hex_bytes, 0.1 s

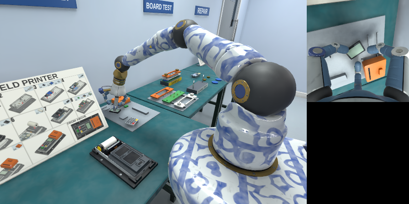R -205 435 792, -26 96 9, -18 -14 97, 48, tips 0 -32 132, 28 16 133, -27 16 133. Base. Camera 469, 1 45 89, 100 -2 0

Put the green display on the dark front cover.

7FE801843800800800A8A800800800800800800800800800800800800
